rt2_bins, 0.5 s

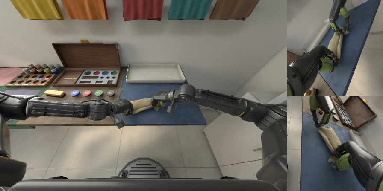R 442 -84 827, 4 6 -100, 59 80 7, 21, tips 15 29 124, 21 65 126, 4 65 126, -12 63 121, -28 66 109. L 396 89 823, 11 -8 -99, -78 62 -13, 0, tips 15 -46 122, 22 -57 126, 4 -50 123, -13 -49 122, -28 -51 109. Base. Head 0 49. Camera 100 0 1324, 66 0 -75, 0 -100 0

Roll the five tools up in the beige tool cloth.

0 126 126 150 122 132 101 197 128 129 128 128 127 128 128 128 128 128 128 128 128 128 128 128 128 128 128 128 128 255 128 128 128 128 128 128 128 128 128 128 128 128 128 128 128 128 128 128 128 128
